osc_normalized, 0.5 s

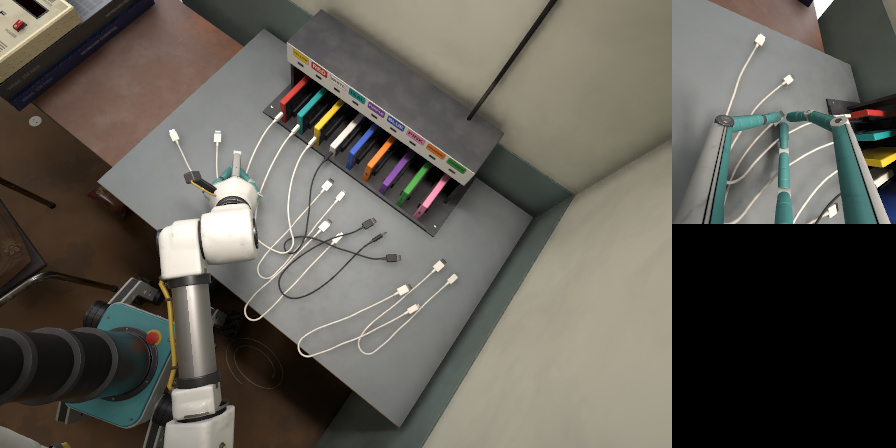R 488 -200 33, 62 36 -69, 64 -74 19, 9, tips 0 -11 198, 9 6 198, -9 5 198. Base. Camera 180 -464 841, 32 3 -95, 33 -94 8

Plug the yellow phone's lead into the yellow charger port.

[0.005, 0.001, -0.061, 0.001, 0.002, 0.012, 0.84, 0.000, -0.032, 0.015, 0.036, 0.019, 0.014, -0.038, 0.022, 0.014, 0.000, 0.000, 0.000]
